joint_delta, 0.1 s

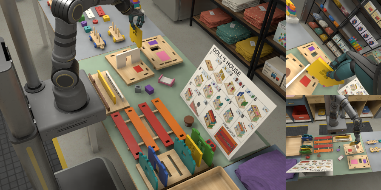R joints 18 6 52 109 -35 39 51, 461 203 277, -2 0 -100, 100 6 -2, 5, tips 13 29 105, 20 46 106, 5 47 105. Torso joints 578. Base. Camera -93 -981 1103, 32 64 -70, 90 -45 0

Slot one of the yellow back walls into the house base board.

R318678476327310626657495t501507497i499496499m500497499 B500500500
